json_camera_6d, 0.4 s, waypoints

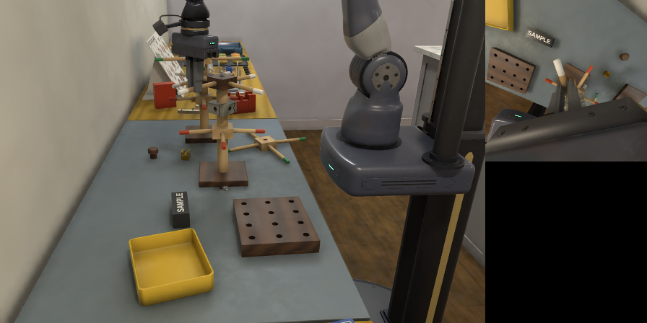R -114 -179 1020, -4 92 38, -76 -27 59, 9. Base. Camera 1323, 1 -91 -40
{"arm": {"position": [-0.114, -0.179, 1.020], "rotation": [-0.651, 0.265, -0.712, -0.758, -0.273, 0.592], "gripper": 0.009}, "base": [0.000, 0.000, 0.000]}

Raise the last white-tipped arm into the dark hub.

{"arm": {"position": [-0.109, -0.181, 1.026], "rotation": [-0.652, 0.270, -0.708, -0.757, -0.273, 0.593], "gripper": 0.000}, "base": [0.000, 0.000, 0.000]}
